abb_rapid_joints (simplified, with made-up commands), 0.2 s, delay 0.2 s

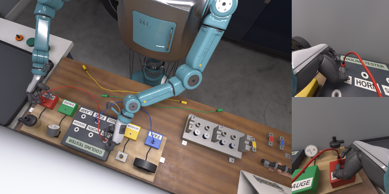R joints 39 64 -64 77 41 -2 90, 561 -405 59, 41 59 -69, 85 -52 5, 15, tips 17 26 107, 17 66 107, 6 44 67. L joints 45 1 -57 62 -12 -46 115, 631 -38 67, 41 -58 -70, -84 -54 -4, 15, tips 18 -25 107, 18 -66 108, 6 -45 68. Torso joints 366. Base. Camera 716 159 927, -38 -11 -92, -35 94 4
T_ROB_R: MoveAbsJ [39.3,63.6,-64.3,76.7,40.8,-2.2,89.7], v10, fine, tool0;
T_ROB_R: g_MoveTo 14.5;
T_ROB_R: Set_thumb [17.0,25.9,106.9];
T_ROB_R: Set_index [17.5,66.4,107.5];
T_ROB_R: Set_middle [6.3,44.4,67.1];
T_ROB_L: MoveAbsJ [45.4,0.9,-56.9,62.4,-12.0,-46.4,115.5], v10, fine, tool0;
T_ROB_L: g_MoveTo 15.4;
T_ROB_L: Set_thumb [18.0,-25.2,106.8];
T_ROB_L: Set_index [17.9,-66.4,107.9];
T_ROB_L: Set_middle [6.4,-44.7,68.1];
Set_torso [365.8];
Set_base [0.0,0.0,0.0];

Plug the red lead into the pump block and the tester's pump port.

T_ROB_R: MoveAbsJ [30.8,67.5,-52.8,92.3,28.0,-18.3,90.1], v400, fine, tool0;
T_ROB_R: g_MoveTo 13.3;
T_ROB_R: Set_thumb [17.4,26.9,106.2];
T_ROB_R: Set_index [17.3,66.7,107.2];
T_ROB_R: Set_middle [6.3,43.3,74.6];
T_ROB_L: MoveAbsJ [47.2,12.7,-56.9,87.0,2.2,-70.3,101.6], v500, fine, tool0;
T_ROB_L: g_MoveTo 13.2;
T_ROB_L: Set_thumb [18.2,-26.8,106.7];
T_ROB_L: Set_index [17.8,-66.6,108.2];
T_ROB_L: Set_middle [6.3,-43.2,74.4];
Set_base [-0.1,-0.1,0.0];
